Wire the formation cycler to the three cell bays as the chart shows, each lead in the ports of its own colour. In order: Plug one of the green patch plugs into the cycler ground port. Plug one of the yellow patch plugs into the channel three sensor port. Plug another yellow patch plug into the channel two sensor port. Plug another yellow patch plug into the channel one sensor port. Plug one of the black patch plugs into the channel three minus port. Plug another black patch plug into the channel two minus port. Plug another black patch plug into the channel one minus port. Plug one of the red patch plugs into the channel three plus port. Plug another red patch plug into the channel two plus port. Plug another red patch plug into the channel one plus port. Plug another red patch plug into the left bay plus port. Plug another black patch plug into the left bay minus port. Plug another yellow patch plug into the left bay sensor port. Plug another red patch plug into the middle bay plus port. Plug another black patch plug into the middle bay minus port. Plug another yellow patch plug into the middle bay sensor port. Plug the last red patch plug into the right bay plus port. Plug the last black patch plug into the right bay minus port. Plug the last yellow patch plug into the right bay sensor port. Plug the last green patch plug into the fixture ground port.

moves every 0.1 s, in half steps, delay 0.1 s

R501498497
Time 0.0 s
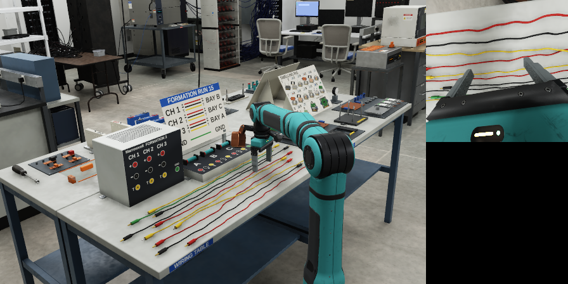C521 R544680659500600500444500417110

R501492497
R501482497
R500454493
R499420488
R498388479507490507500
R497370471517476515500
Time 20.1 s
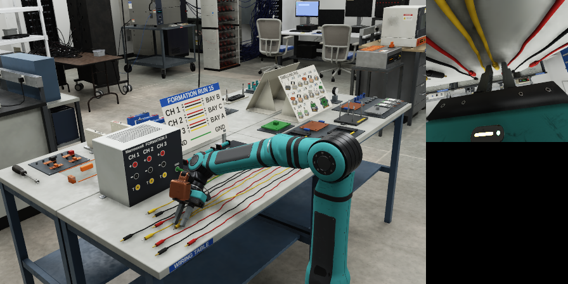C521 R461695574461567436585500448020

hold
hold
R502496499
R502488499
R502476503
R505448523500506500500
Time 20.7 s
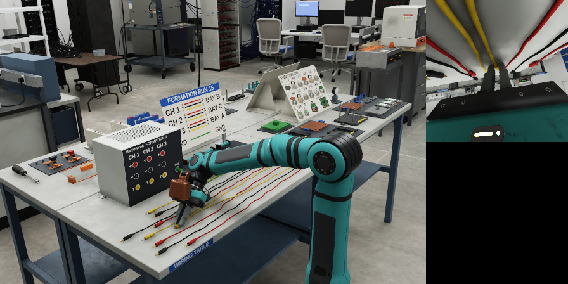C521 R461695574461567436585500448010

R507424542500514500500
R513422558500536500500
R517438566500558500500
R519456566501576502500
R518466567501582501500
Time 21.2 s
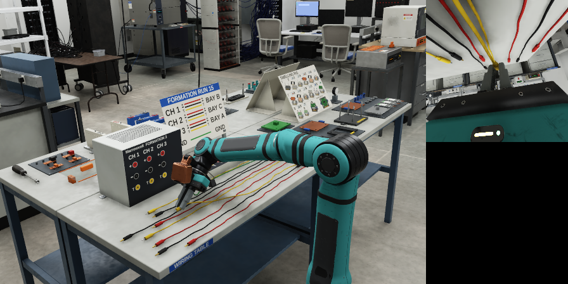C521 R463681584450567444574499433010

R514476570503584500500
R509482573503584499500
R503486575502584501500
R499488578502582501500
R494492580502582500500
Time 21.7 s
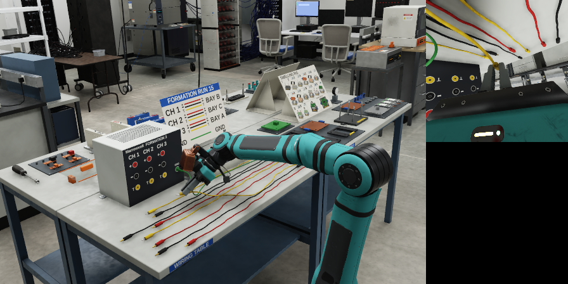C521 R465676600427567485519499402010

R491496580502582500500
R486500573502576500500
R483500562504568499500
R476502564504562501500
R466504582503556501500
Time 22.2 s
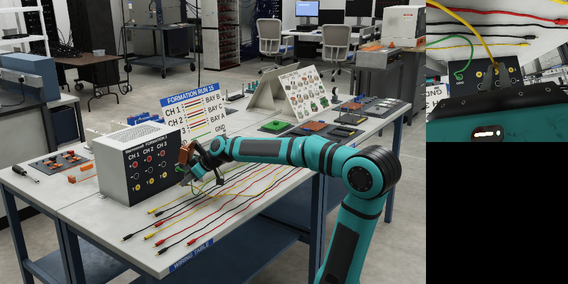C521 R463675617432568529460499408010

R454510598501548502500
R446514596500530500500
R452514578503516500500
R468508548503504500500
R483504523
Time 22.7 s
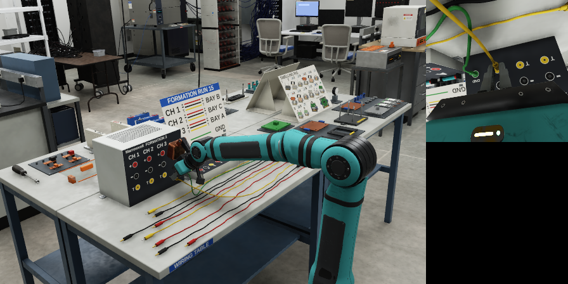C521 R453678637444567549434499425010

R494500505
hold
R500498500
hold
hold
hold
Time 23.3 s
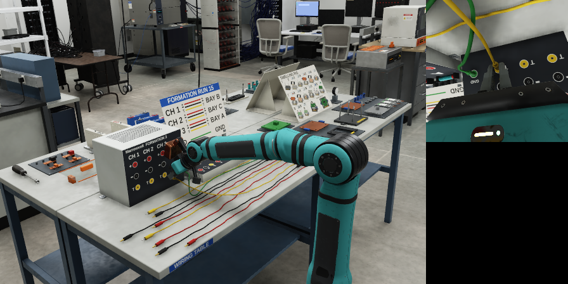C521 R450679640444567549434500425010

R503500500501500501500
R503502500
R500500503
R495498507
R491498508
R491498508
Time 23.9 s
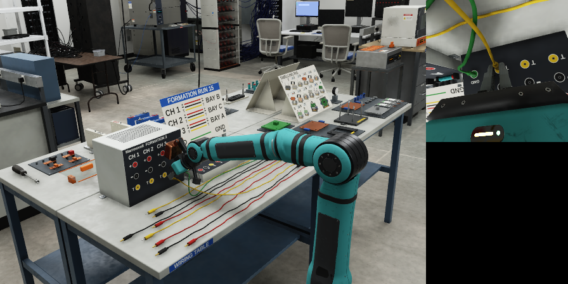C521 R450679640444566550434500425010

R491498508
R493496507
R491496508
R491496508
R491498508
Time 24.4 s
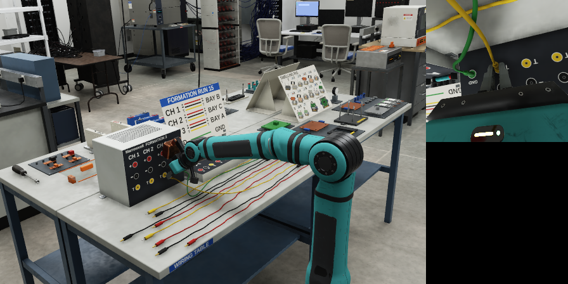C521 R448679643444566550434500425010

R490498509
R490496509
R490496509
R490498509
R487498512
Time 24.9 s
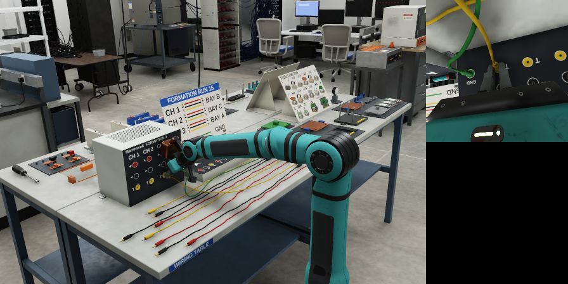C521 R446679644445567549434500425010

hold
hold
R496496504
R500496500
R503496497
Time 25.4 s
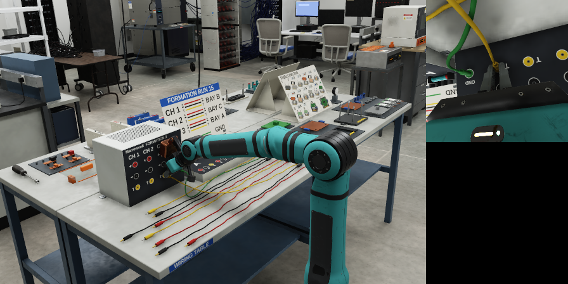C521 R445679645445567549434500425010

R504496496
hold
hold
R503496497500500500510
R503496497500500500509
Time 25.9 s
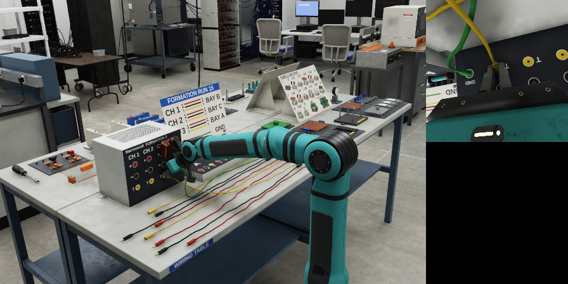C521 R445679645444566550434500425010

hold
hold
R502496496
R508490491
R516476478
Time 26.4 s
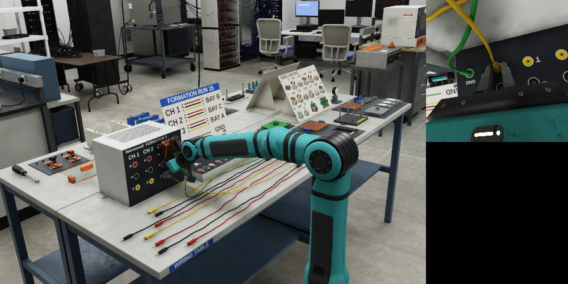C521 R446679645444566550434500425019

R527456455500494500500
R531446438500484500500
R521454436500466500500
R510468446500454500500
R497482452500442500500
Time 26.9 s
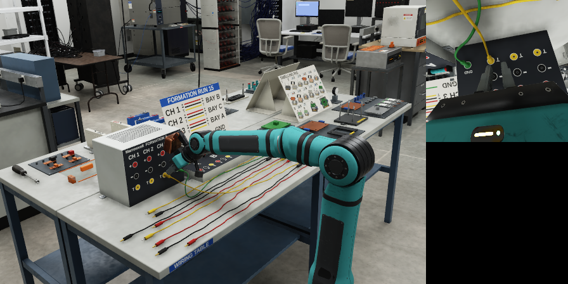C521 R451670634438566542444500417019

R493486450500434500500
R487488448498426501500
R485494448498422501500
R481500449498418500500
R480508450498418500500
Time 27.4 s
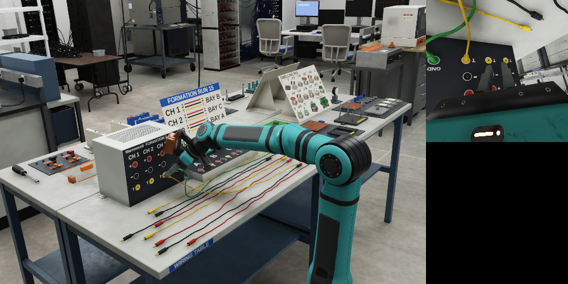C521 R448668623426567505494501400019

R478514452498418500500
R478524455498420500500
R480532459498420499500
R481542462498422499500
R483552468498432499500
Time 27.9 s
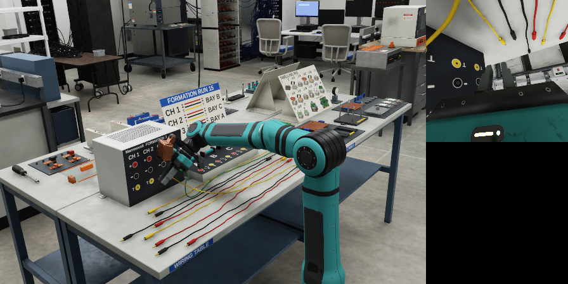C521 R443673613437567461553501415019

R484564474497452500500
R490564481497474500500
R496548490
R500524494
R500508497
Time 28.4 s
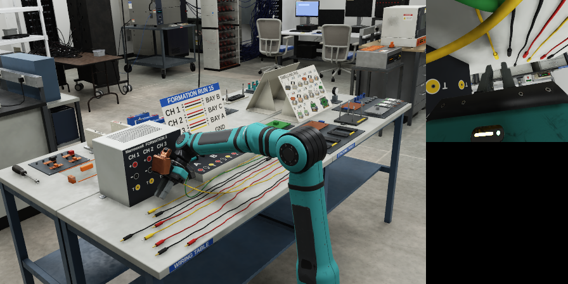C521 R441686609450566444575500433019

hold
hold
hold
R495500491
R488504484
R476512470
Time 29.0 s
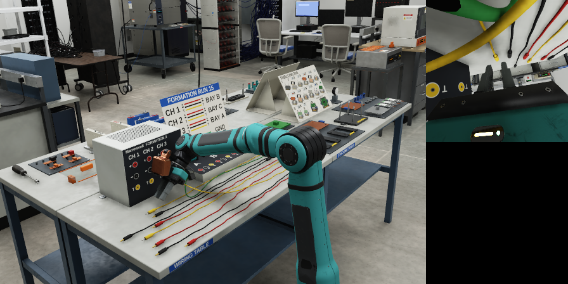C521 R440686608450566444575500433019

R470522463
R472532466500502500500
R480538475
R491532487
R496520493
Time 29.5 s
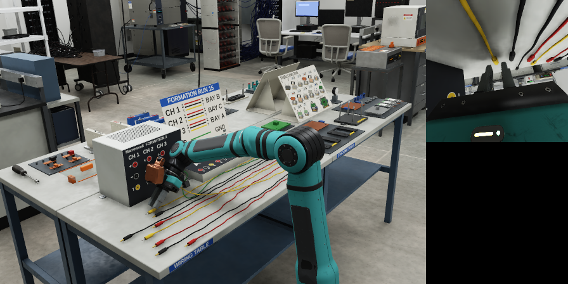C521 R435692602450567444574499433019

R500508497
R501500499501500501480
R501498499
hold
hold
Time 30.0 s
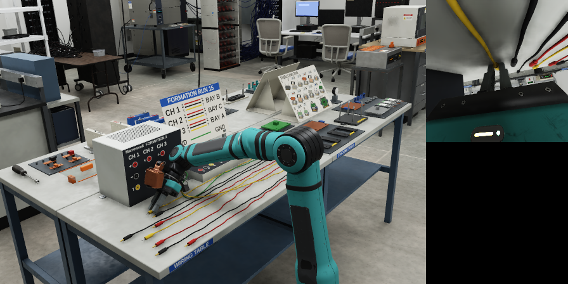C521 R434695601450567445574500433010

hold
R501488499
R503474500
R511444506500506500500
R522420512500516500500
R532418517500538500500
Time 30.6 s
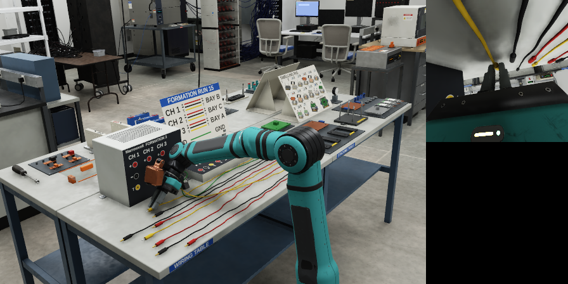C521 R434693601450567445574500433010

R538434516500560500500
R538456515500576500500
R537468515502582501500
R533476519502582501500
R530482521502582501500
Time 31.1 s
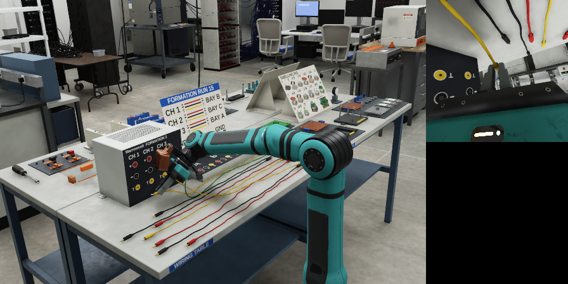C521 R442678606431567472537499407010

R525488523502584499500
R519492525502582498500
R510494524502574500500
R505498524502562500500
R499500521502556501500
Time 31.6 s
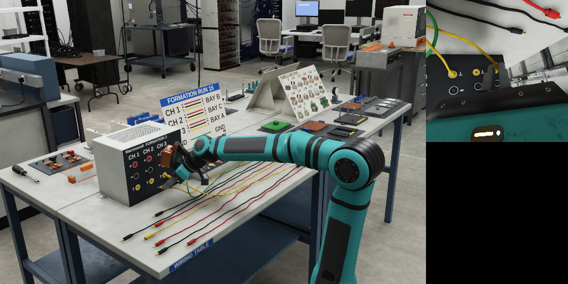C521 R447675611428567517476499403010

R495502527503552501500
R487504534501552502500
R480508543500548500500
R469510551502534499500
R461512558
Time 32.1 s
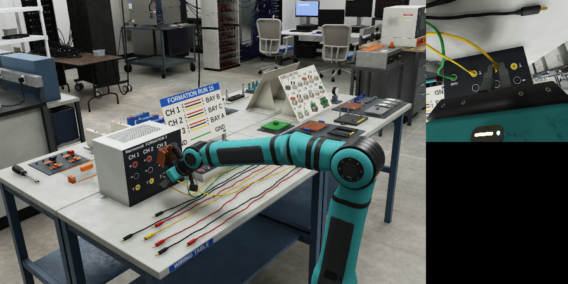C521 R445676618441567545439499421010

R467512547
R480506529
R492498510
hold
hold
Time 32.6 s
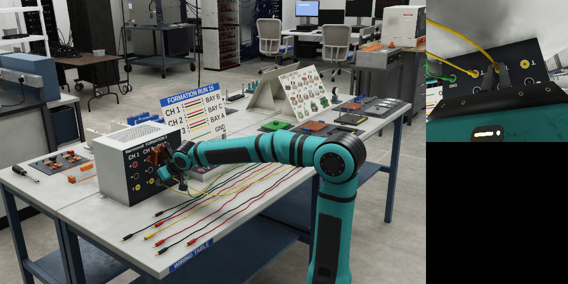C521 R439679627445567550433500426010

hold
hold
R501500499500502503500
R504502499
R503502500501502501500
R498500504
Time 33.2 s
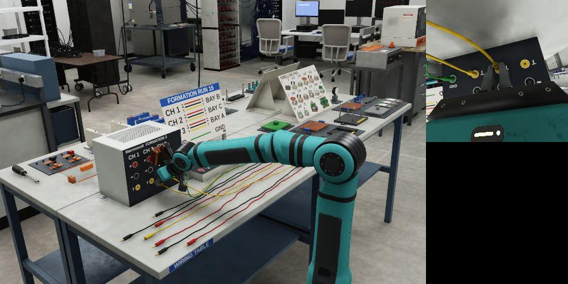C521 R439679627445566550432500426010

R493498507
R491498508
R491496508
R491496508
R491496508
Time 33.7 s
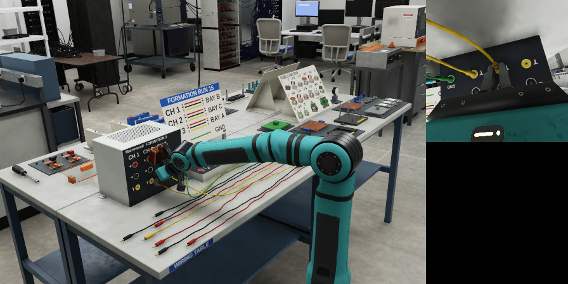C521 R437679629445566551432500426010

R491498508
R491498508
R490498509
R488498511
R490498509
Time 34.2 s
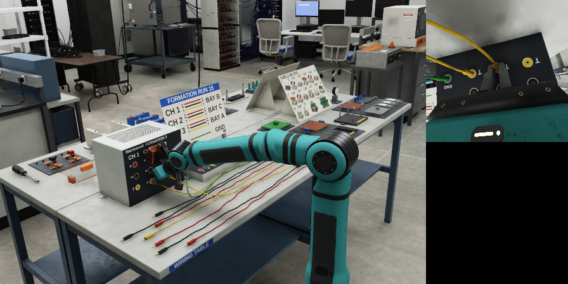C521 R435679631445567551432500427010

R488498511
R487498512
hold
hold
R497498503
R501496499
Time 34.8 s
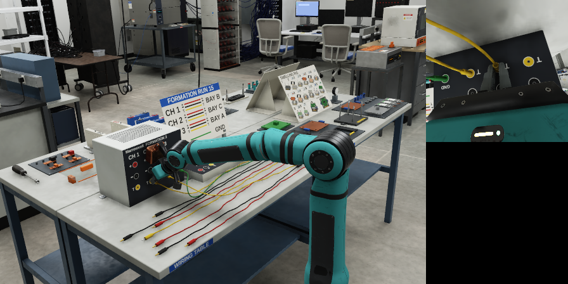C521 R434679632446567550432500427010

R504496496
hold
hold
R504496496500500500510
hold
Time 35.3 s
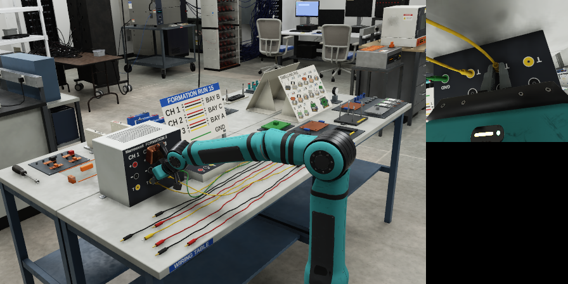C521 R434679632445566551432500426012

R503496497
hold
R501496499
R507490493
R515480481
R530464453501498501500
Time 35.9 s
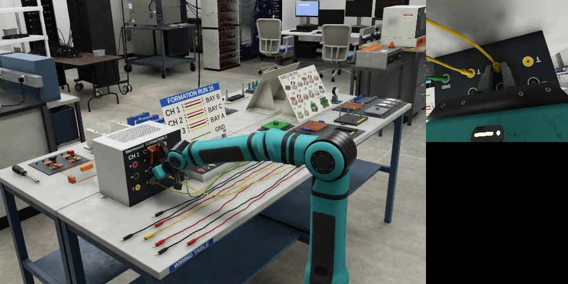C521 R434679631445566551432500426020

R538452427501492501500
R538454411500474500500
R529464410499458499500
R520476414499444498500
R515482416500438500500
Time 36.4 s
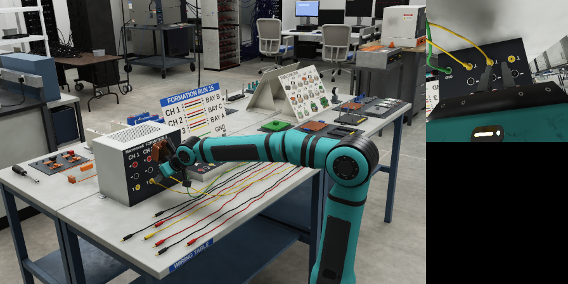C521 R441671616439566544442501418020

R510488418498436501500
R506492412498430501500
R506496405498424501500
R506502400498418500500
R504508399498416500500
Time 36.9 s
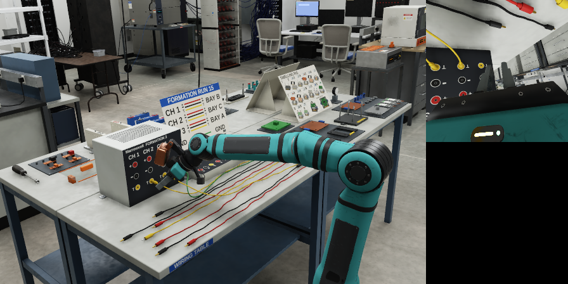C521 R443668597426567508490501401020

R502518404498414500500
R502524409498414500500
R502536417498416499500
R501544424498420499500
R501560437498440499500
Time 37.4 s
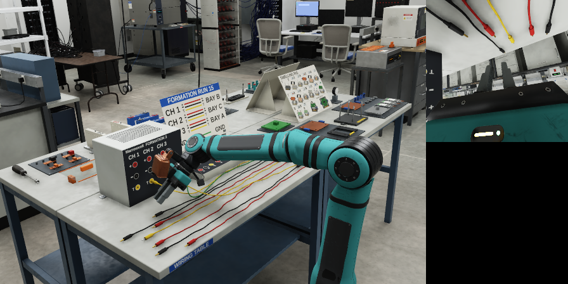C521 R444673576436567462552501415020

R502568453497462500500
R501558470497482500500
R500536486
hold
hold
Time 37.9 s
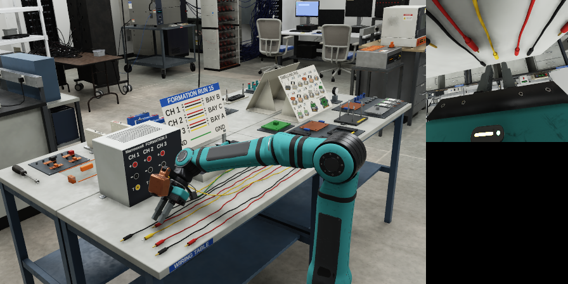C521 R444686566450567444574500433020

hold
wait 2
R496502493
R488504484
R476512470
R470520463
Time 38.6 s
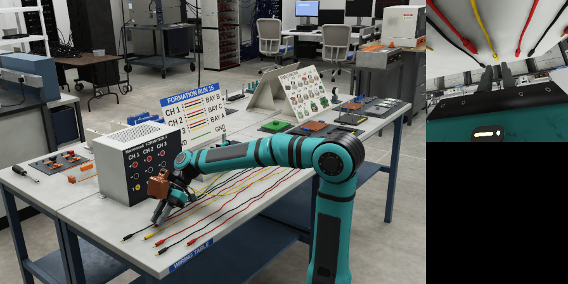C521 R443687565450567444575500433020

R472532466
R480538475
R491534487
R498522494
hold
